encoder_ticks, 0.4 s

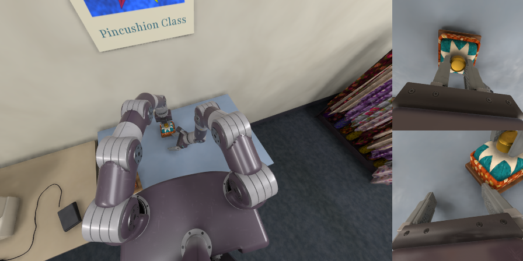R joints -11 65 46 64 120 51 5, 461 39 20, 31 74 -60, 92 -39 0, 93. L joints -15 69 18 49 0 43 -167, 566 56 75, 1 0 -100, -4 -100 0, 30. Torso joints 842. Base. Camera 10 -15 882, 50 -11 -86, -22 -98 0
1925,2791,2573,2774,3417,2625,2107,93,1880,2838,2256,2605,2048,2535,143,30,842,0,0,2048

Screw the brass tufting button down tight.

1925,2791,2573,2774,3417,2625,2107,94,1880,2840,2256,2604,2048,2534,145,44,842,0,0,2048
